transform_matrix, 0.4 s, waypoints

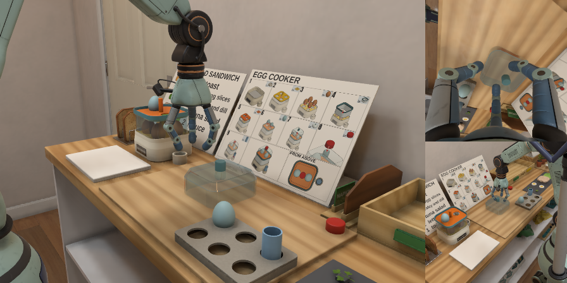R 420 -30 139, 1 1 -100, 100 -8 1, 52, tips 0 -34 147, 29 17 146, -30 17 147. Base. Camera -43 -716 395, 58 76 -30, 80 -60 0
matrix: 0.081 0.997 0.009 0.420 0.997 -0.081 0.005 -0.030 0.006 0.009 -1.000 0.139; gripper: 0.052; thumb: 0.000 -0.034 0.147; index: 0.029 0.017 0.146; middle: -0.030 0.017 0.147
base: 0.000 0.000 0.000

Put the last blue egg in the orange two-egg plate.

matrix: 0.145 0.989 0.009 0.380 0.989 -0.145 0.002 -0.167 0.003 0.009 -1.000 0.106; index: 0.029 0.016 0.146; middle: -0.029 0.017 0.147
